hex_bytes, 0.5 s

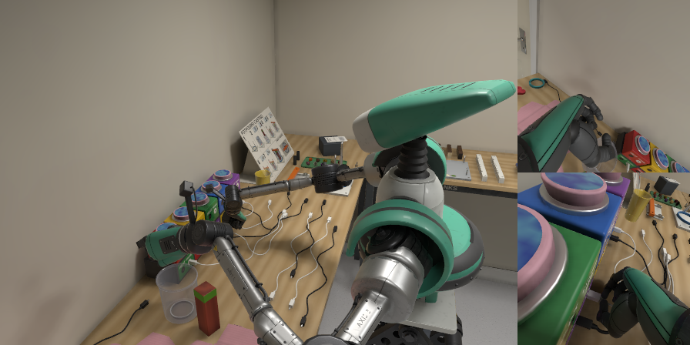R -165 870 1297, -39 91 -9, 39 25 88, 0, tips 17 38 106, 19 54 108, 6 45 64, -10 42 57, -22 41 52. L -248 538 795, -20 46 86, 93 -18 32, 15, tips 18 -26 107, 17 -68 107, 6 -43 74, -10 -40 67, -21 -39 60. Base. Camera 895, -2 43 90, 100 4 0

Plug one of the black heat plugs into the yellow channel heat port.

7517D55E58707EC686E0D7F27318307DD8D482D8007F885F8017FD82D8077F0852800800800800800800D7D8008008008008008008008008008008008008008008007FC8017FE
